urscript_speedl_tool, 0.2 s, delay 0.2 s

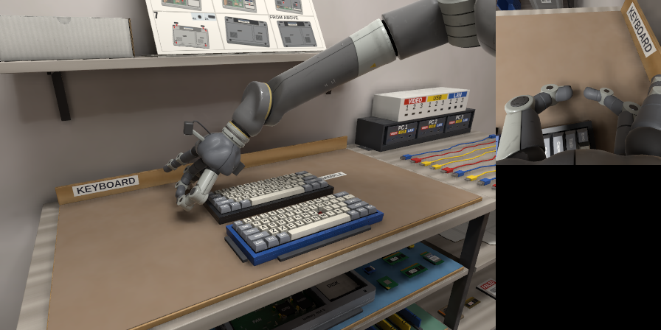R -158 309 628, -68 71 -19, -29 -2 96, 17, tips 0 -22 158, 30 124 157, 0 19 160, -30 127 155. Base. Camera 352, -1 35 94, 100 2 0

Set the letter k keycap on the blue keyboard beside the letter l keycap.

speedl(in_tool([0.031, -0.151, 0.033, 0.00, 0.00, 0.00]), a=5)
rq_move(226)
set_thumb([0.000, 0.000, 0.000])
set_index([0.000, 0.000, 0.000])
set_middle([0.000, 0.000, 0.000])
set_ring([0.000, -0.010, 0.006])
set_base([0.000, 0.000, 0.00])
